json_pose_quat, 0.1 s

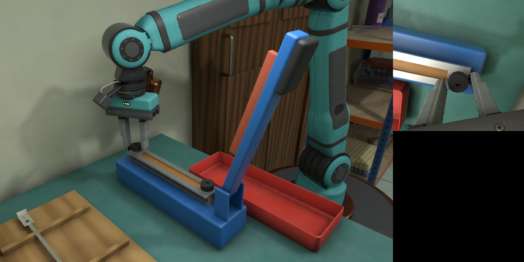R 721 -127 107, 0 0 -100, 59 -81 0, 34. Camera 990 464 442, -54 -72 -43, -80 61 0
{"arm": {"position": [0.721, -0.127, 0.107], "rotation": [0.001, 0.950, 0.311, -0.002], "gripper": 0.034}}

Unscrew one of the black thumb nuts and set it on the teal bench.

{"arm": {"rotation": [0.000, 0.998, 0.057, -0.002]}}
